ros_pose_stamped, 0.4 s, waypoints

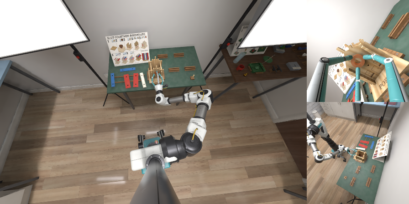R 718 -185 126, 99 -11 -1, -1 0 -100, 40, tips 0 -26 199, 23 13 199, -23 14 199. Base. Camera 100 -20 997, 35 -7 -93, -21 -98 0
pose: {position: {x: 0.7176, y: -0.1853, z: 0.1257}, orientation: {x: -0.475, y: 0.531, z: -0.522, w: 0.470}}
gripper: {position: 0.0403}
thumb: {thumb_x: 0.0000, thumb_y: -0.0264, thumb_z: 0.1988}
index: {index_x: 0.0230, index_y: 0.0127, index_z: 0.1991}
middle: {middle_x: -0.0231, middle_y: 0.0139, middle_z: 0.1988}
base: {forward: 0.0000, left: 0.0000, turn_left: 0.000}

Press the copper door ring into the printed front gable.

pose: {position: {x: 0.7223, y: -0.1860, z: 0.1250}, orientation: {x: -0.475, y: 0.531, z: -0.522, w: 0.470}}
gripper: {position: 0.0258}
thumb: {thumb_x: 0.0000, thumb_y: -0.0162, thumb_z: 0.1962}
index: {index_x: 0.0082, index_y: 0.0046, index_z: 0.1949}
middle: {middle_x: -0.0088, middle_y: 0.0057, middle_z: 0.1942}
